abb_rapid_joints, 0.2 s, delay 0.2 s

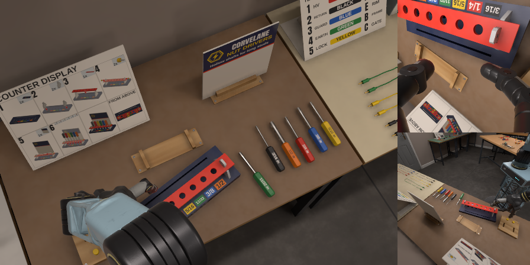R joints -38 32 21 124 -65 48 -43, 482 357 977, 44 -28 -85, -77 37 -52, 61, tips 0 -51 176, 30 123 159, 0 33 178, -30 124 156. Torso joints 558. Base. Camera 207 113 2275, 38 11 -92, 30 -95 1
MoveAbsJ [-37.6,31.7,21.0,123.8,-64.8,48.0,-42.9], vmax, fine, tool0;
g_MoveTo 60.6;
Set_thumb [0.0,-51.2,176.2];
Set_index [30.3,123.0,158.6];
Set_middle [0.0,32.7,178.5];
Set_ring [-30.3,124.4,156.5];
Set_torso [557.7];
Set_base [0.0,0.0,0.0];

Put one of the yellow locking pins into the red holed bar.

MoveAbsJ [-46.8,35.9,22.8,124.9,-73.3,57.3,-56.7], vmax, fine, tool0;
g_MoveTo 36.8;
Set_thumb [0.0,-33.0,176.3];
Set_index [30.3,125.1,157.2];
Set_middle [0.0,25.9,178.5];
Set_ring [-30.3,124.2,156.9];
